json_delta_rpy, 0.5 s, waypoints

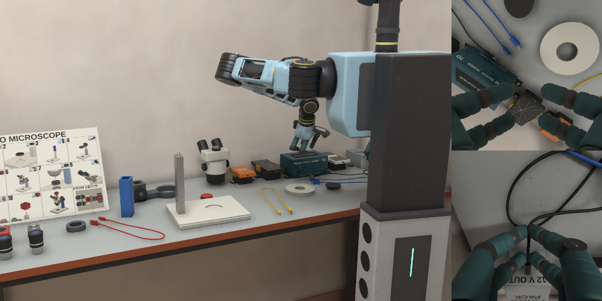R 589 -271 44, 21 5 -98, -22 97 0, 0, tips 19 -4 132, 19 8 132, -19 9 131, -19 -7 131. L 429 102 151, 41 -10 -91, -61 71 -35, 25, tips 19 21 108, 19 -21 109, -19 -20 109, -19 20 109. Base. Camera -1223 687 607, 95 -17 -25, -17 -98 -1

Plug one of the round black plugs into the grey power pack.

{"right": {"position": {"x": -25.4, "y": 45.5, "z": 45.7}, "rotation": {"roll": 0.3, "pitch": -1.4, "yaw": -0.9}, "thumb": {"thumb_x": -0.1, "thumb_y": 9.1, "thumb_z": -4.1}, "index": {"index_x": 0.0, "index_y": -13.9, "index_z": -5.9}, "middle": {"middle_x": 0.0, "middle_y": -8.9, "middle_z": -4.0}, "ring": {"ring_x": 0.0, "ring_y": 9.6, "ring_z": -3.7}}, "left": {"position": {"x": -0.2, "y": -0.6, "z": 0.1}, "thumb": {"thumb_x": 0.0, "thumb_y": 0.0, "thumb_z": -0.1}, "index": {"index_x": 0.0, "index_y": 0.2, "index_z": -0.1}, "middle": {"middle_x": 0.0, "middle_y": -0.2, "middle_z": 0.0}, "ring": {"ring_x": 0.0, "ring_y": -0.2, "ring_z": 0.0}}, "base": {"forward": 0.1, "left": 0.0, "turn_left": 0.0}}
